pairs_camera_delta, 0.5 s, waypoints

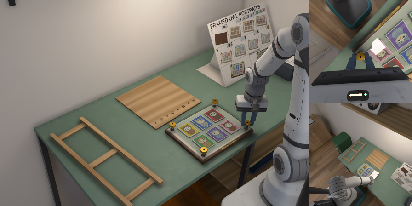R 365 77 1472, 0 78 62, -100 -3 3, 25. Base. Camera 1032, 0 -78 -63

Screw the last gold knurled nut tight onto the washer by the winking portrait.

position x=+0 y=-1 z=+0 rotation rx=-0.1 ry=+19.4 rz=+15.7 grip=-12 | base forward=+0 left=+0 turn_left=+0.0
